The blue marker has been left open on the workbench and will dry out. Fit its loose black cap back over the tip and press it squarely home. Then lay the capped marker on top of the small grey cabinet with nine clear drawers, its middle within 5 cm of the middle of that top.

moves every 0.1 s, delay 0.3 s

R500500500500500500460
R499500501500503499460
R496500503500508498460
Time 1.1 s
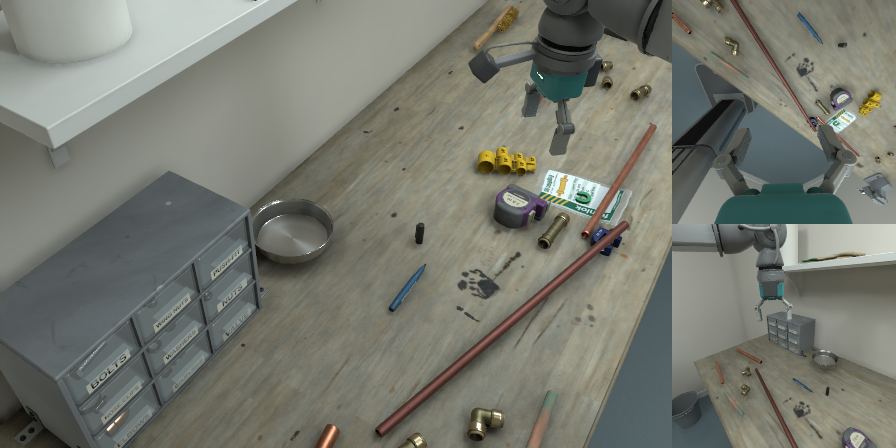C544 R562619410500600500481500598070e575570390

R493500505500514497461
R491500507500520496500
R490499508500524495500
R489499508500526494500
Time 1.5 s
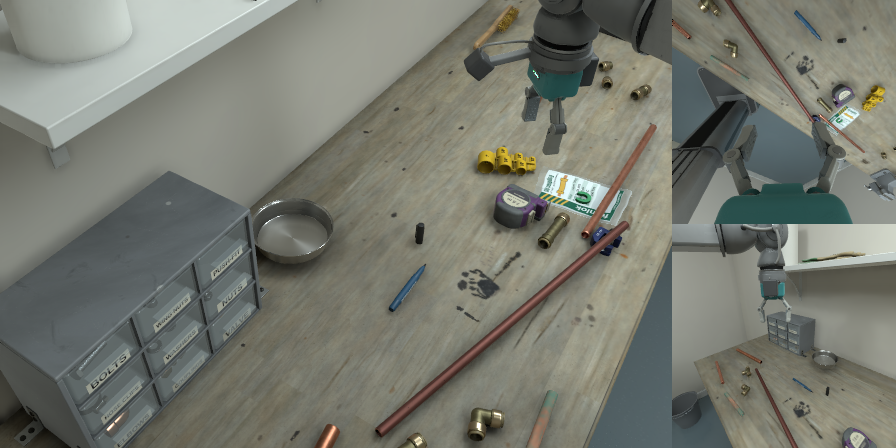C544 R561619411502600500489501599056e574570391

R488499509499527494500
R488499509498527494500
R488498509497527494500
R489498508497527495500
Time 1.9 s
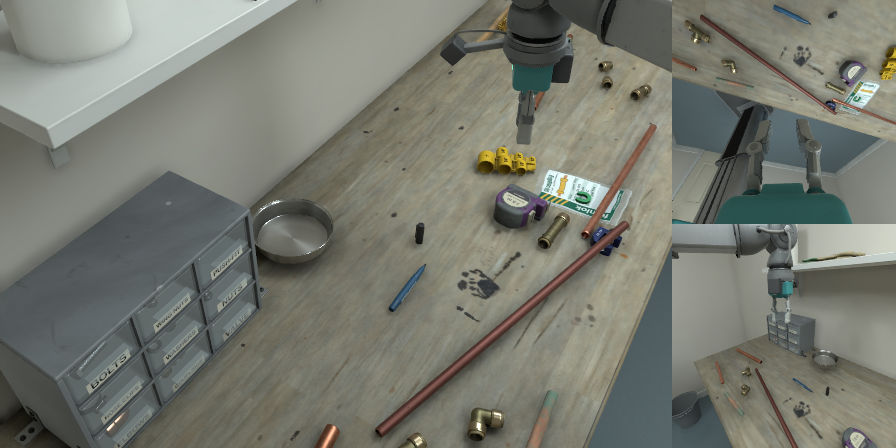C544 R556619414510599498525500597027e567570395

R489498508496527496500
R488498509496527496500
R488498509496527496500
R488497508495527496500
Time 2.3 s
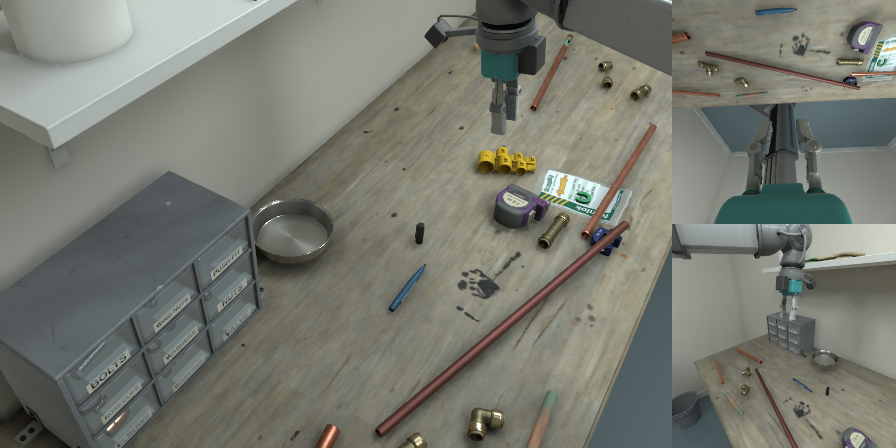C544 R551618418515598488561500579027e559570403

R488497508494527497500
R488497509494527498500
R488497509495527498500
R488496508494527498500
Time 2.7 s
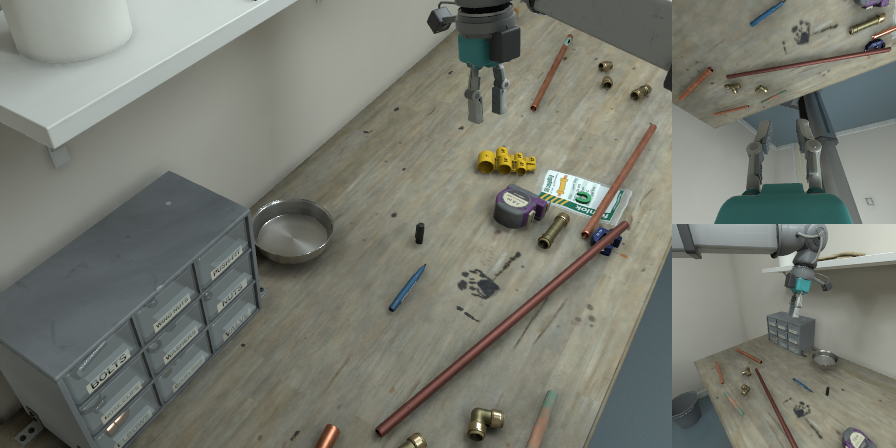C544 R546617422514596476587500549027e554570412

R487496508494527499500
R487496509494527500500
R487496509494527501500
R487496509494527501500
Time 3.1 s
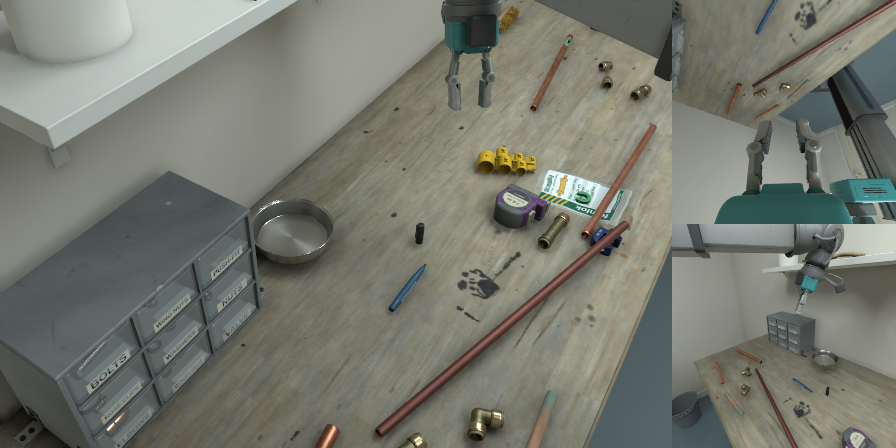C544 R541616425504593464599500512027e552570421

R488495508494526502500
R489495508495525502500
R490496507496521502500
R492497505497517502500
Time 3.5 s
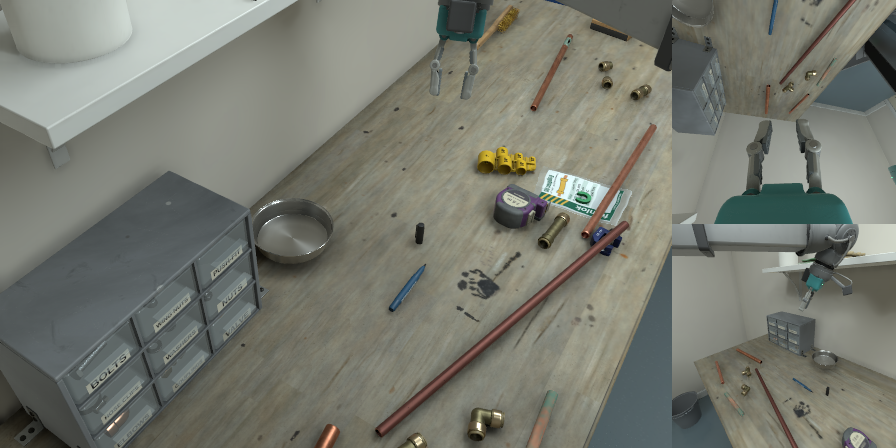C544 R535614429488590457596500472027e554570428

R495498503498510501500
hold
R499500501500501500500
R500500500
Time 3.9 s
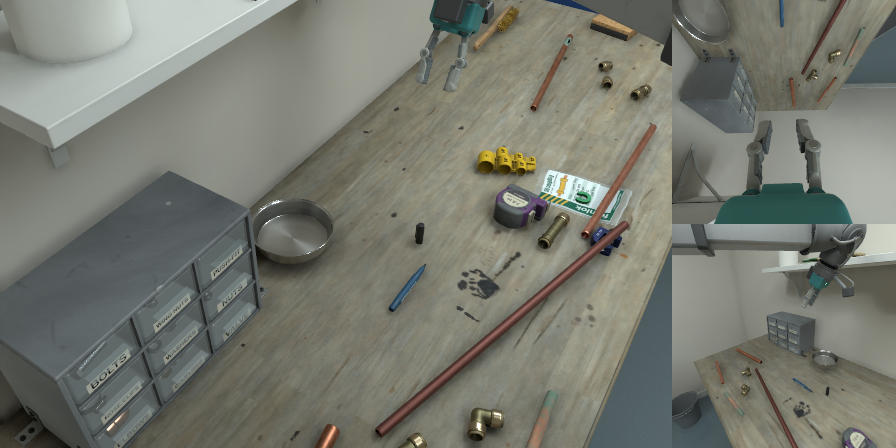C544 R531613432473587458584500446027e557570431

hold
hold
hold
hold
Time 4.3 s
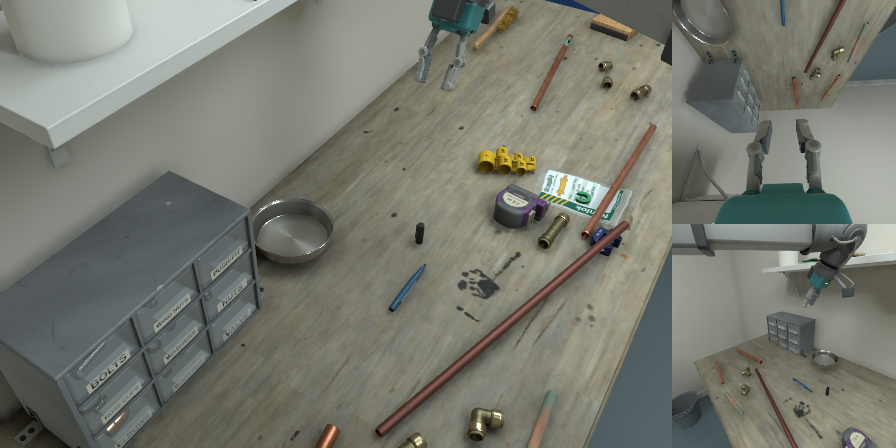C544 R531613432473587458583500444027e557570431

R500502500
R500505500e500505500
R500509500e500509500
R500512500e500513500
R500516500e500516500
R500519500e500519500
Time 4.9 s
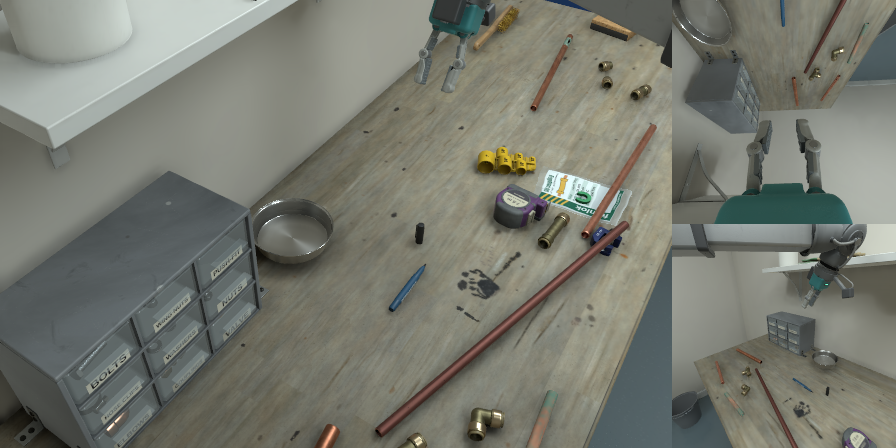C544 R531614432473587458583500445027e557571431

R500523500e500521499
R500526500e499522499
R500529500e499523498
R500528500e499522498
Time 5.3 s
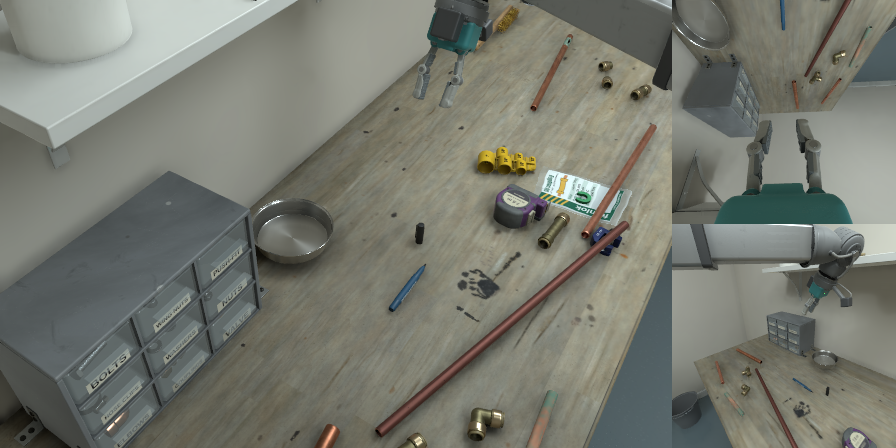C544 R531620432473587458583500445027e557578431

R500527500e500522499
R500527500e500522499
R500526500e500522500
R500528500e500522499
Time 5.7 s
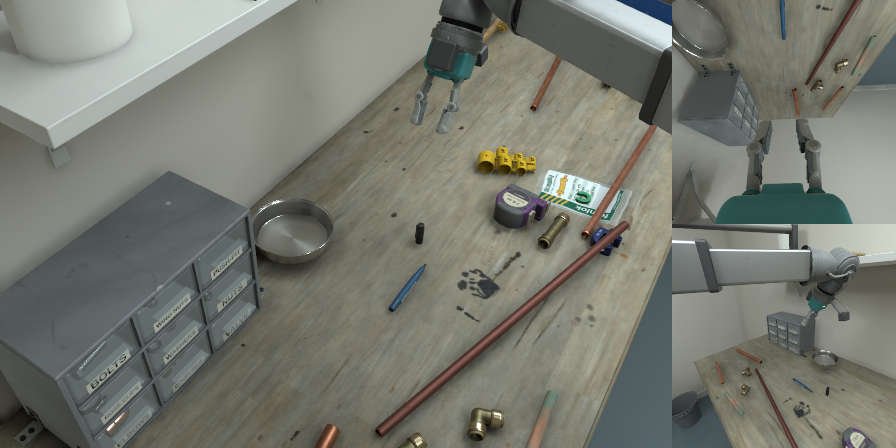C544 R531631432473587459583500445027e557588431

R500528500e500522499
R500527500e500522499
R500527500e500522500
R500527500e500522500
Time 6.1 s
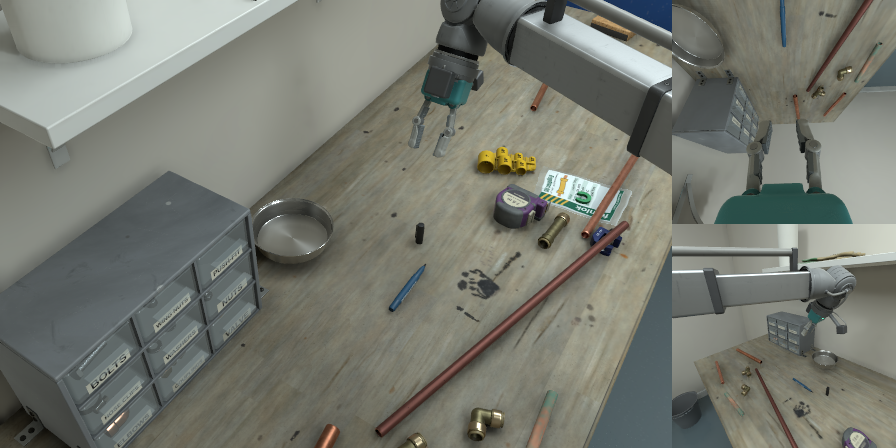C544 R531639432473587459583500445027e557598431

R500528500e500522499
R500526500e500522500
R500527500e500522500
R500527500e500522499
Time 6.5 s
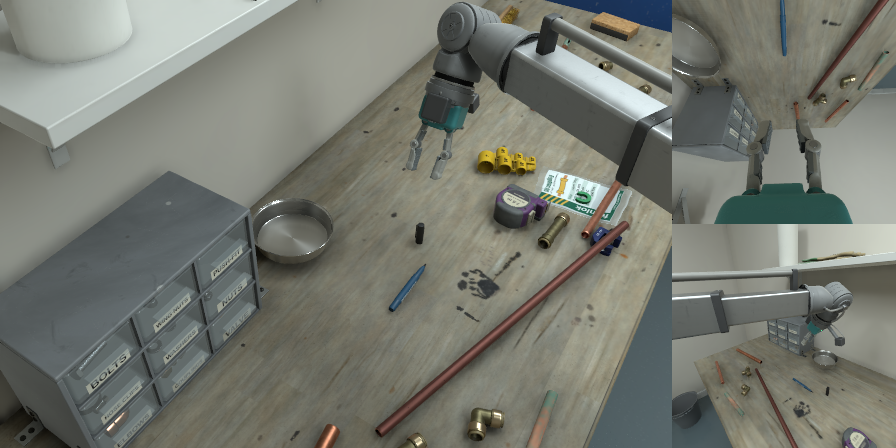C544 R531651432473587460583500445027e557608431

R500527500e500522499
R500527500e500522499
R500527500e500522499
R500527500e500522499
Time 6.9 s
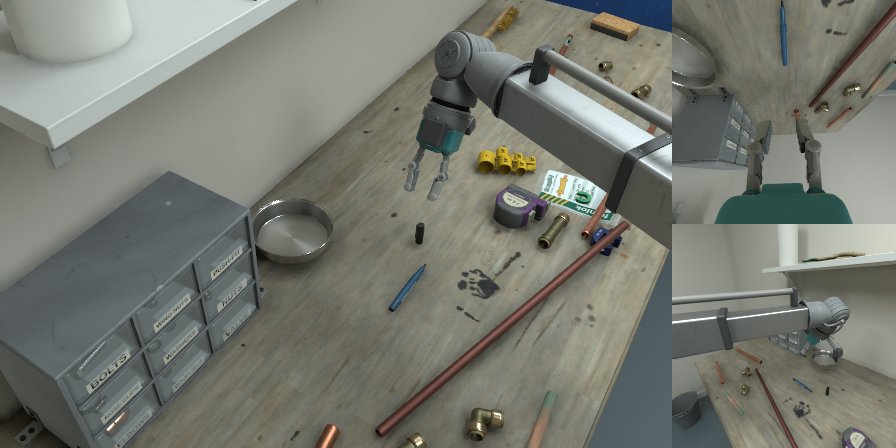C544 R531661432473587459583500445027e557618431

R500527500e500522499
R500527500e500522500
R500528500e500522499
R500527500e500522500
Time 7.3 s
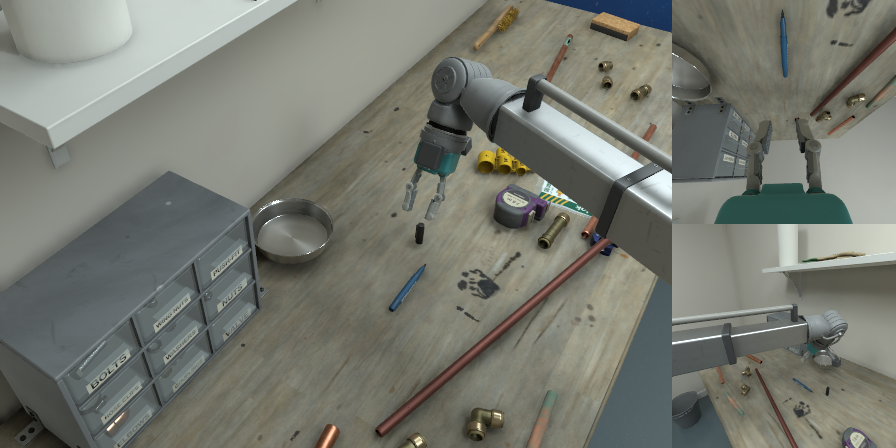C544 R531671432473587460583500445027e557628431

R500527500e500522500
R500527500e500522500
R500527500e500522499
R500527500e500522499
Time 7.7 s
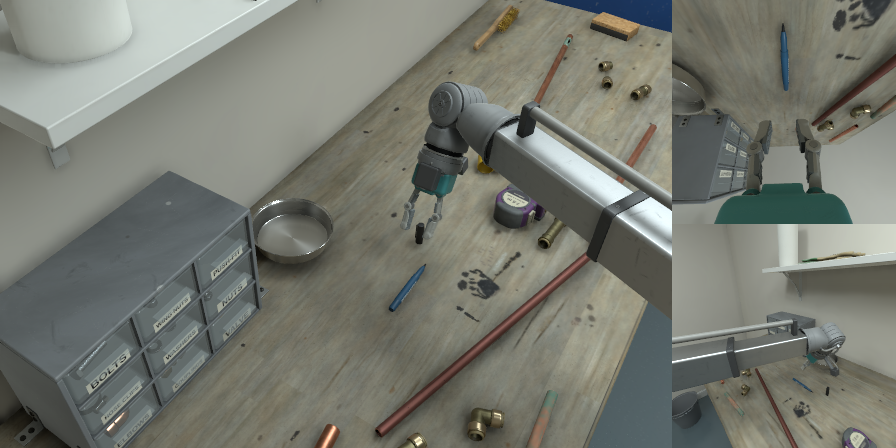C544 R531681432473588460583500445027e557638431

R500527500e500522499
R500527500e500522500
R500526500e500522500
R500523500e501522501
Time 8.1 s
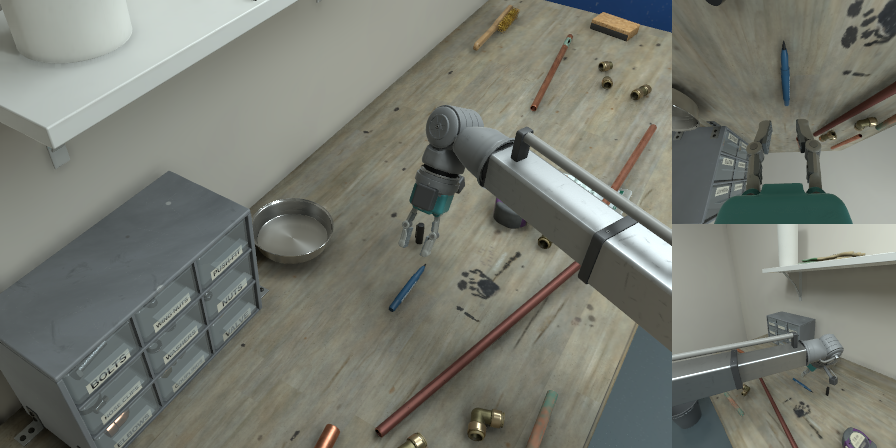C544 R531691432473587459583500445027e557648431

R500520500e501521502
R500515500e501516501
R500509500e501510500
R500505500e500505500
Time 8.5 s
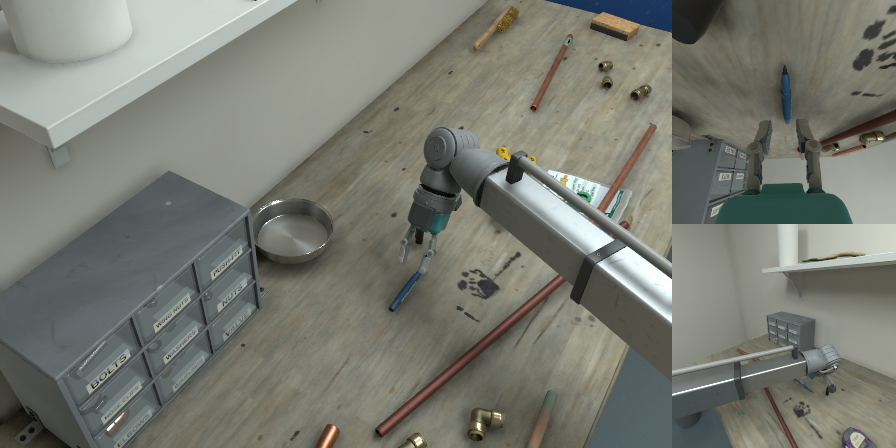C544 R531700432473587459583500445027e557658431

hold
hold
hold
hold
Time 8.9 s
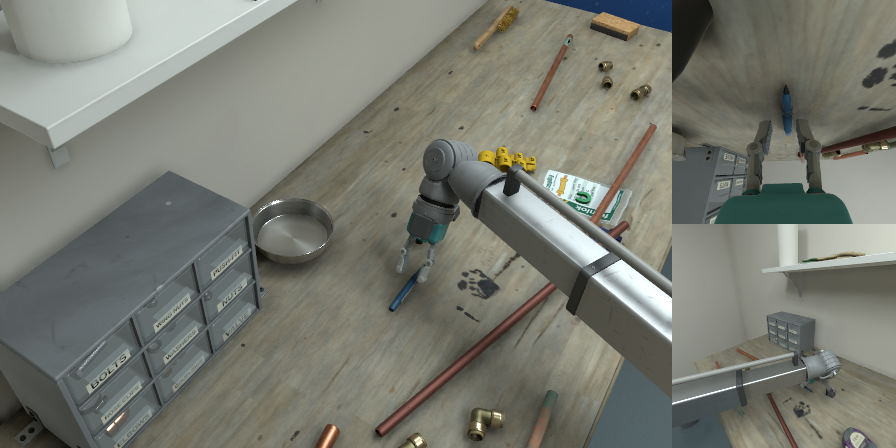C544 R531705432472587458583500445027e557663431

hold
R500501500
R500503500
R500504500
R500504500
R500504500
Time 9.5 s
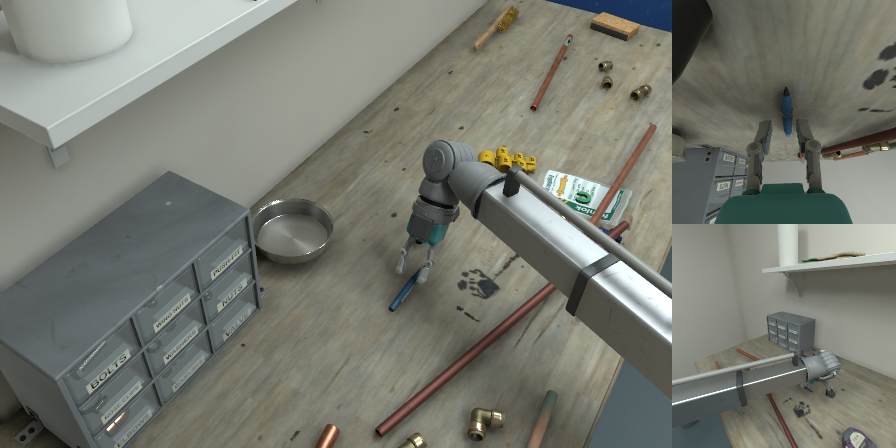C544 R531706432473587458583500445027e557663431

R500504500
R500504500
R500504500
R500505500
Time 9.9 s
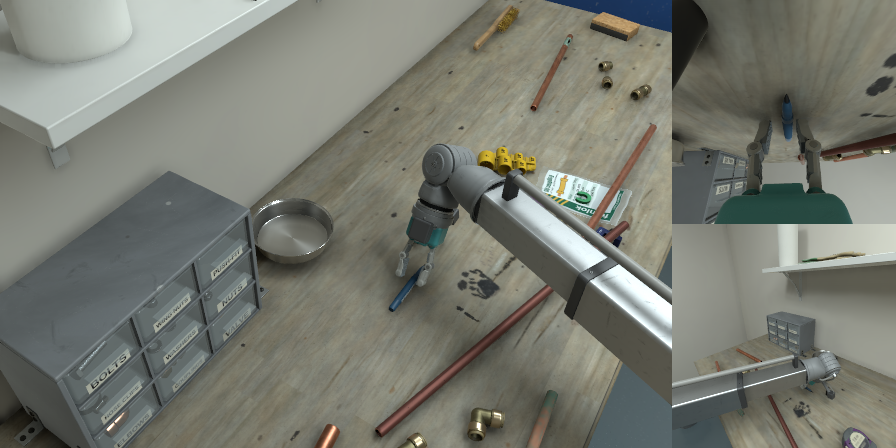C544 R531707432473587458583500445027e557665431

R500500500e500500500
hold
hold
hold
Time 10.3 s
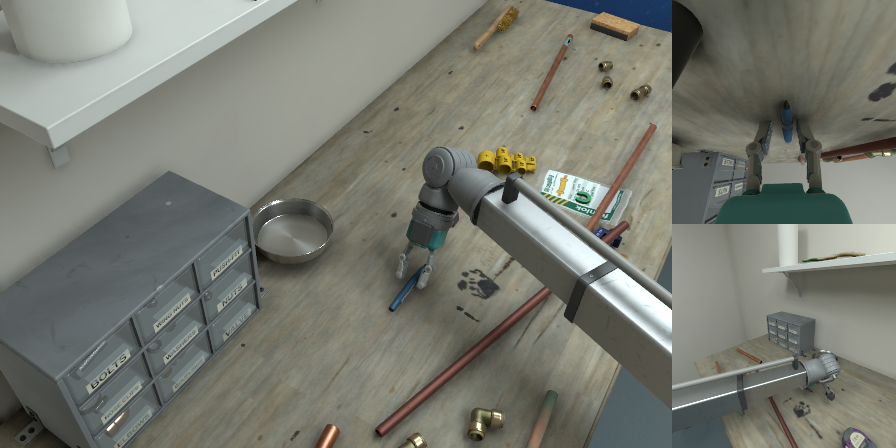C544 R531709432472586458583500445028e557667432

hold
R500500500500500500473
hold
hold
hold
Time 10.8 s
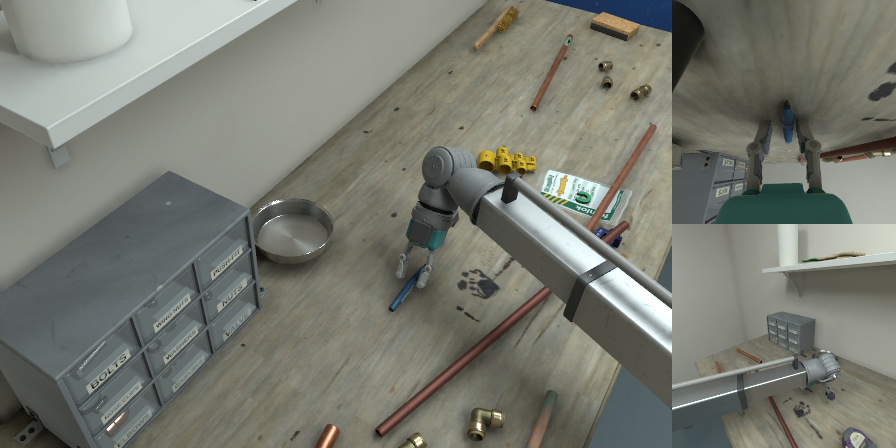C544 R531709432473587458583500445027e557666432

hold
hold
hold
hold
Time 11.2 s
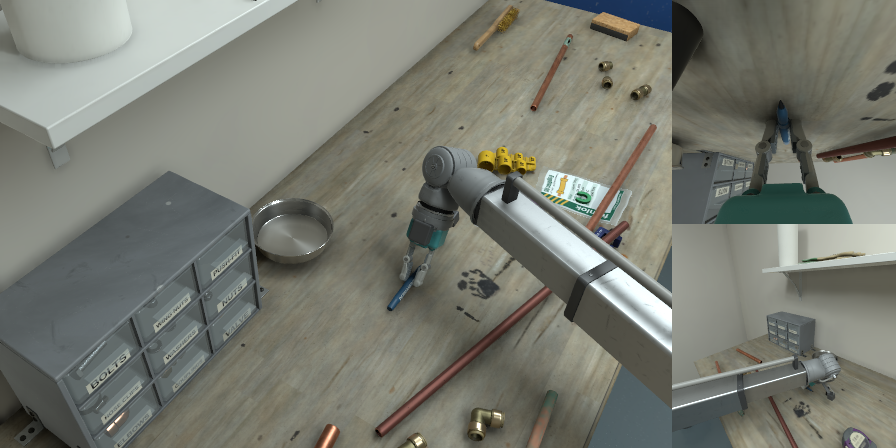C544 R531708432473587458583499445012e557666432

R499500500
R499495500e500495499
R499487500e500487499
R500478500e500480500
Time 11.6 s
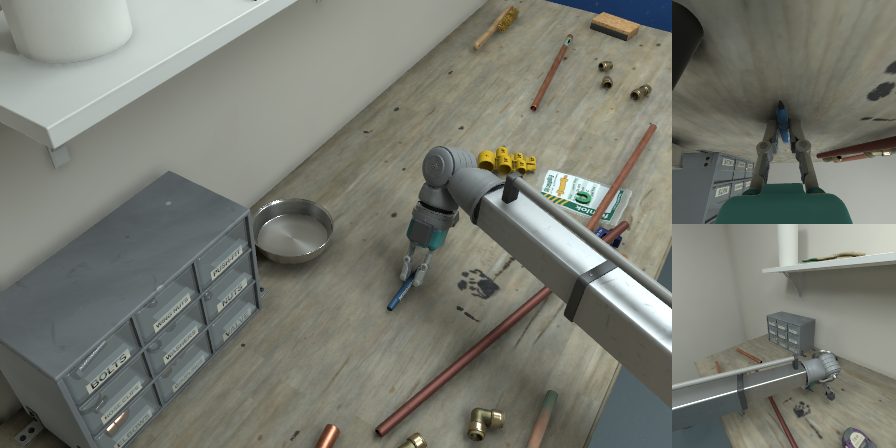C544 R531708432473587458583500445011e557666432

R500472500e501478502
R500471500e502477502
R500472500e501478501
R500472500e501478500
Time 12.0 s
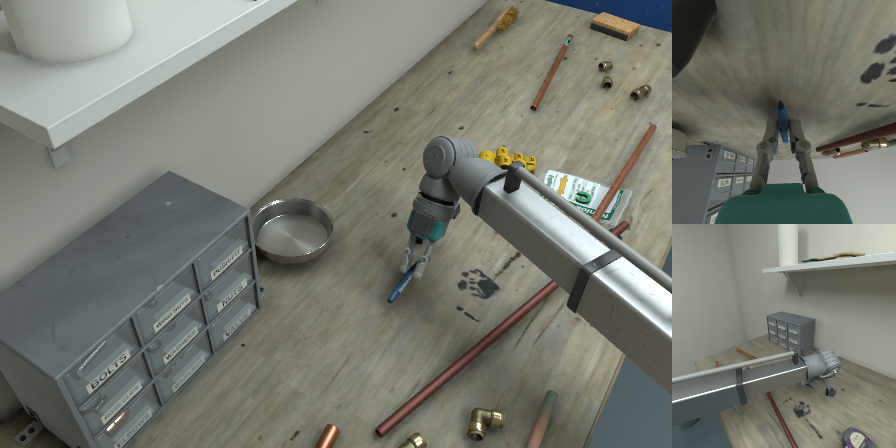C544 R531702432472586458583500445011e557661432

R500474500e500478500
R500479500e499478497
R500488500e499487497
hold
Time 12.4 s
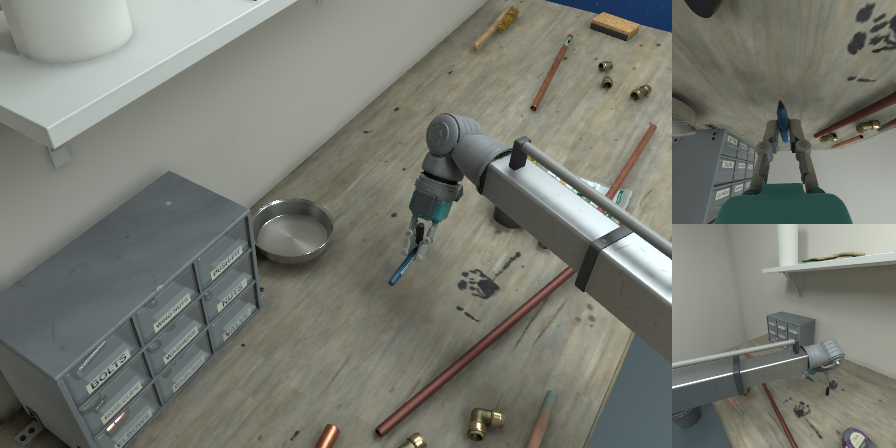C544 R531692432472586457583500445011e557651432

hold
hold
hold
R499503501504497498500
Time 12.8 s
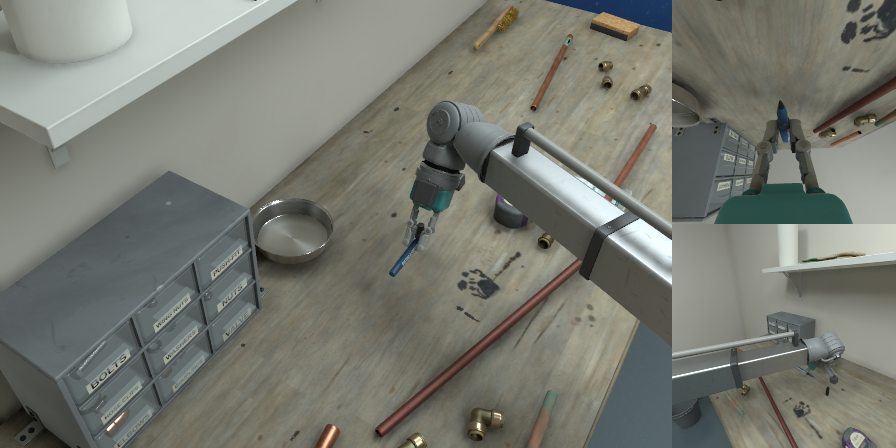C544 R531688432473587458583500445011e557645432

R497507502508493495500
R494511504514490492500
R493512506518487491500
R493511507520485490500
R492508507522484491500
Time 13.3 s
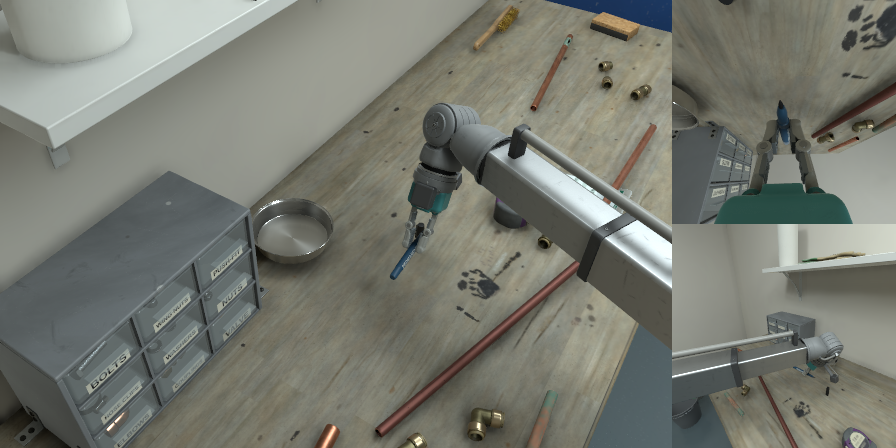C544 R530689433477590462586500449011e554645430

R491505507523484493500
R492501507524484494500
R491497508524484495500
R491493508525484496500
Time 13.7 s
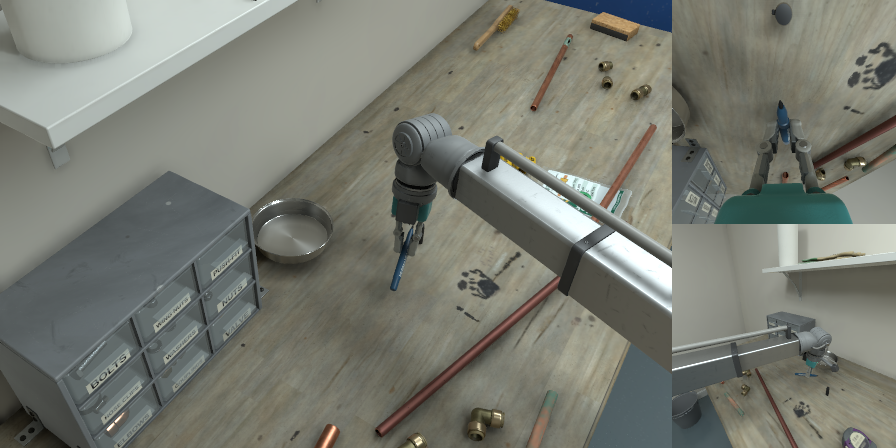C544 R528693435494598483594500465011e544645422

R491490507525484498500
R491486507525484500500
R490483507524484502500
R490480507524484503500
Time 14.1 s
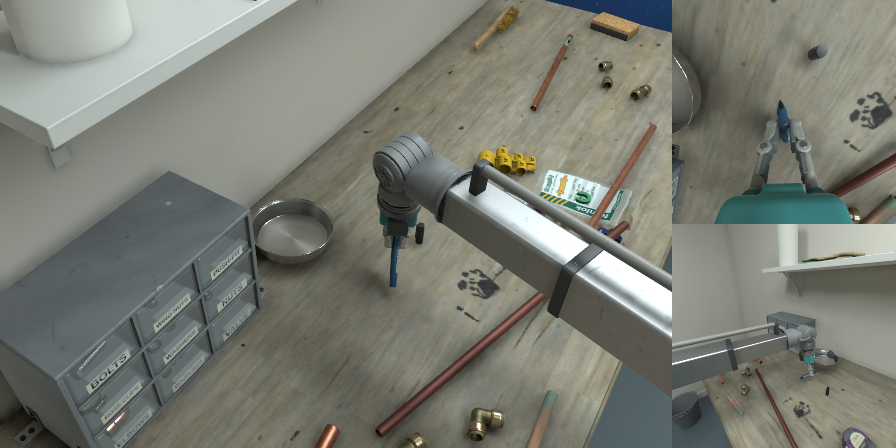C544 R523693439502598522600500491011e538645410

R490476507524484504500
R490473507524484506500
R491471507523485507500
R491471506521486507500
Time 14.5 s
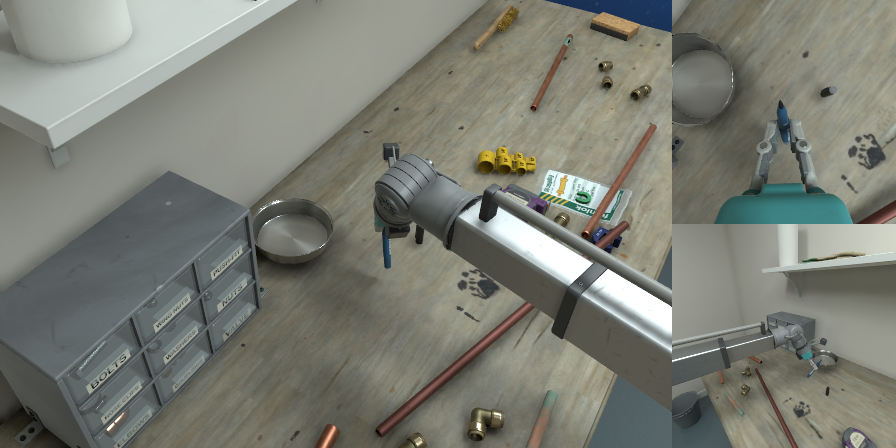C544 R519686442492584554599500515011e540645398

R493476504516488507500
R495482503512492505500
R498489502506496503500
R499496501
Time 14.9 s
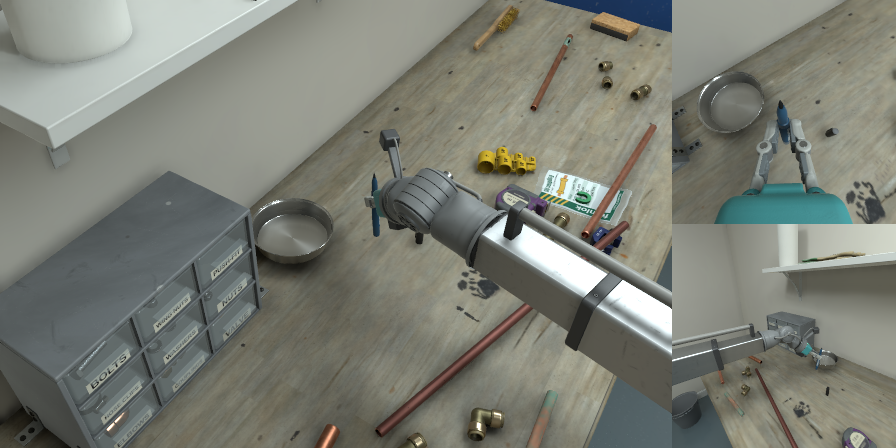C544 R515676445473563573594500535011e546645391

hold
R500500500500500500500
hold
R500504500e500505500
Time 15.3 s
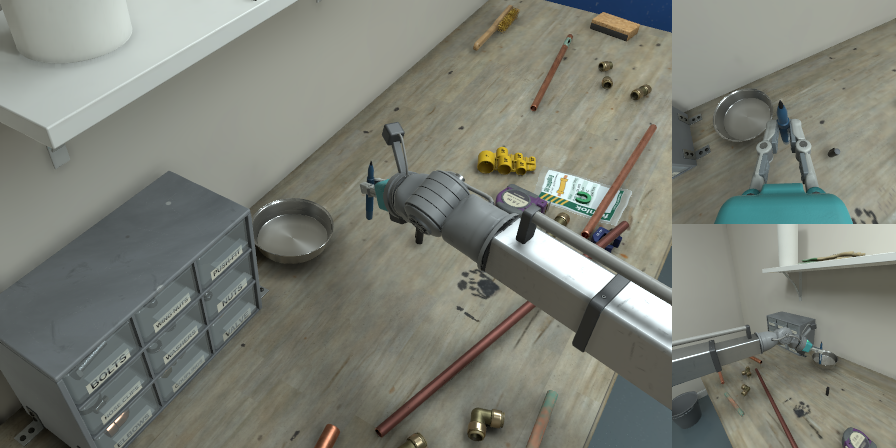C544 R513670446462550578590500545011e549645390

R500512500e500512500
R500521500e500519501
R500527500e499522502
R500529500e499523502
R500527500e500522501
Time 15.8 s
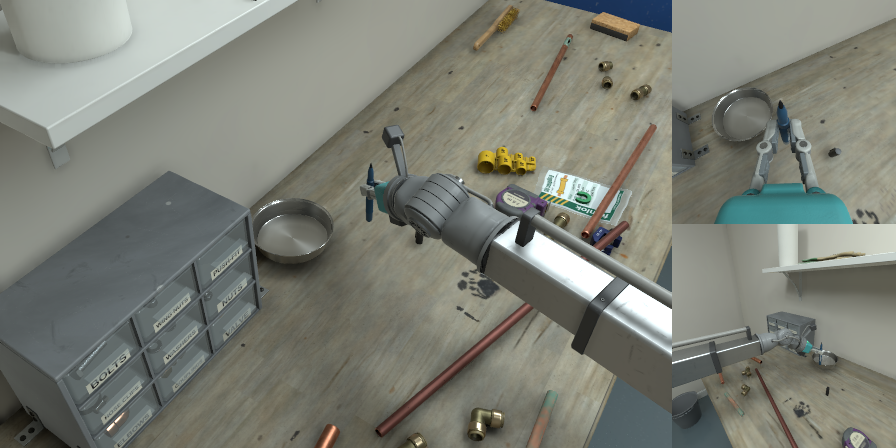C544 R513672446461550578590500545011e549648390

R500526500e500522501
R500524500e500522500
R500519500e501522499
R500510500e501513499
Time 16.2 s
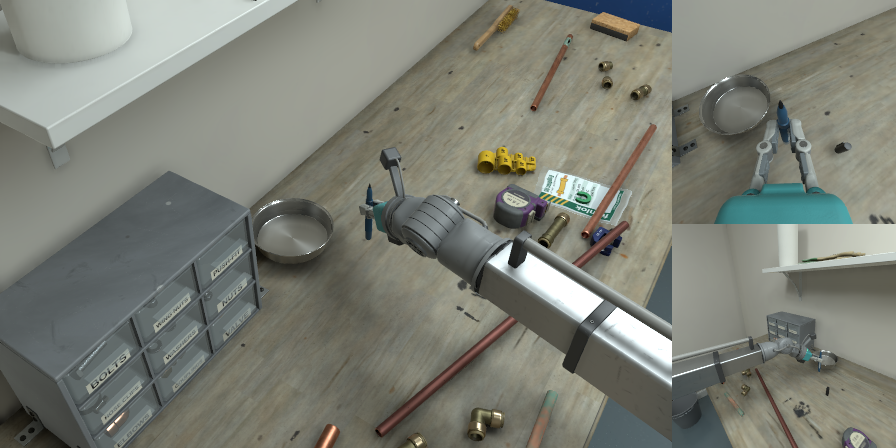C544 R513683446462551577590500545011e548658390

hold
hold
hold
hold
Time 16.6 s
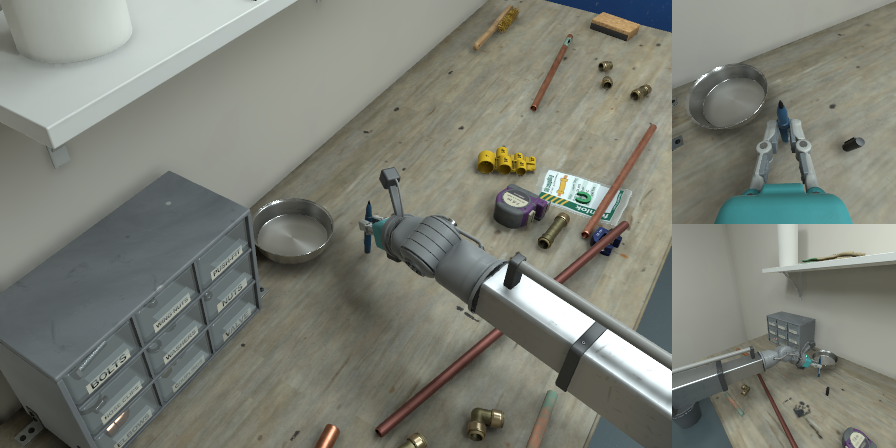C544 R513691446461550578590500545011e549666390

hold
R500501500
R500502500
R500502500
R500503500
R500503500
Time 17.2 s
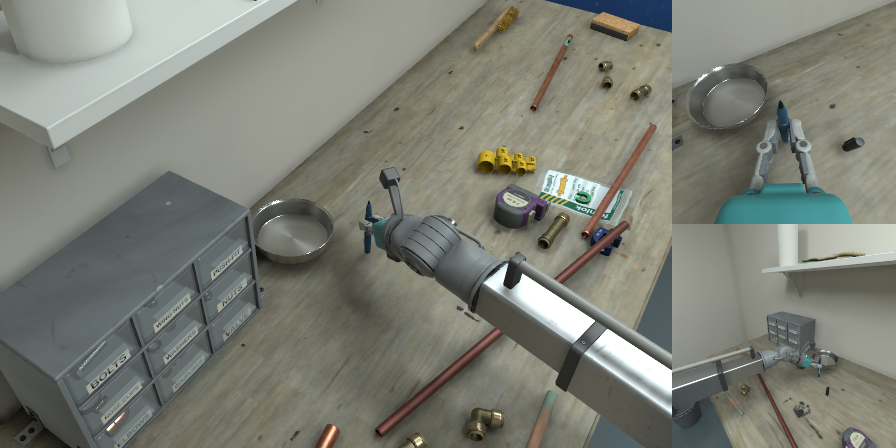C544 R513690446462550578590500545011e549666390

R500504500
R500505500
R500505500
R500504500
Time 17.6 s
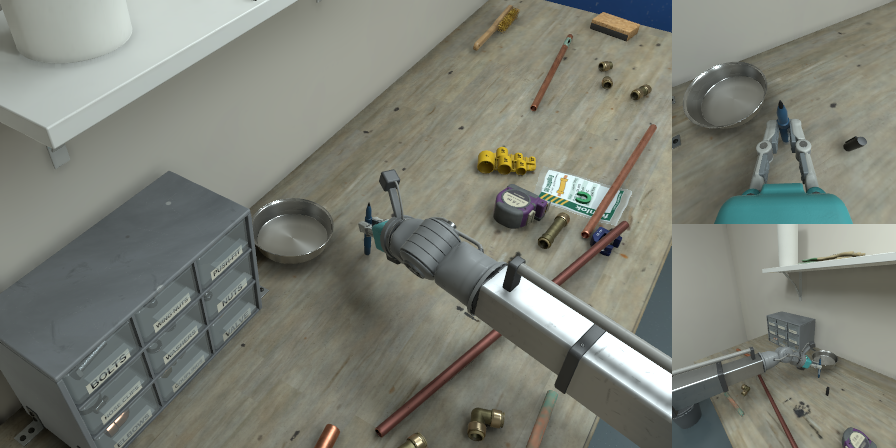C544 R513691446462550578590500545011e549667390

R500500500
hold
hold
hold
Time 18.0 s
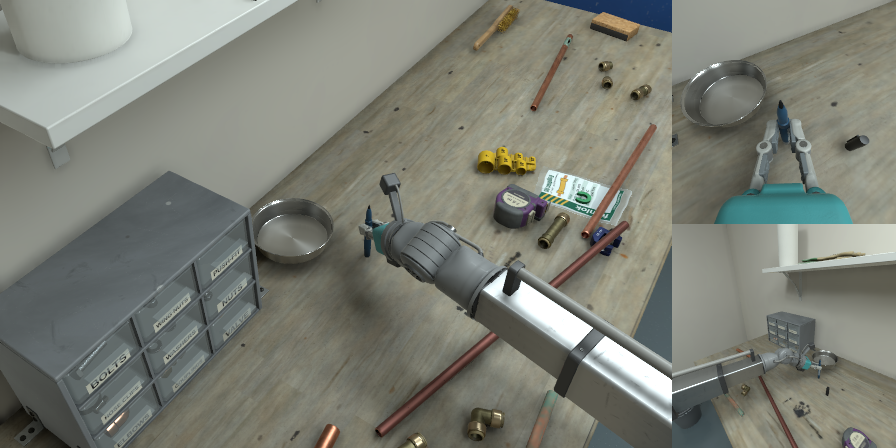C544 R514693446461549578590500545011e549669390

hold
R500500500500500500524
hold
hold
hold
